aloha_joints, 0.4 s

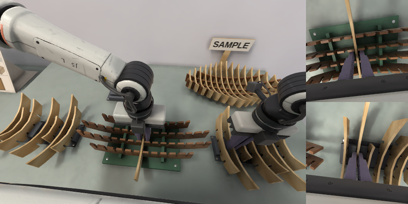R joints 102 64 -110 134 -93 79 -112, 326 -245 39, 0 0 -100, 1 -100 0, 5. L joints 110 21 -114 122 -83 66 96, 325 57 42, 0 0 -100, 0 -100 0, 17. Torso joints 364. Base. Camera 146 7 467, 62 6 -78, 9 -100 0
[1.912, 0.361, -1.997, 2.127, -1.442, 1.152, 1.670, 0.13, 1.784, 1.125, -1.928, 2.333, -1.619, 1.386, -1.954, 0.04, 0.364, 0.000, 0.000, 0.000]

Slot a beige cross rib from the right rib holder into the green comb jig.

[1.938, 0.373, -1.969, 2.132, -1.403, 1.177, 1.657, 0.13, 1.816, 1.132, -1.898, 2.339, -1.569, 1.421, -1.961, 0.00, 0.364, 0.000, 0.000, 0.000]
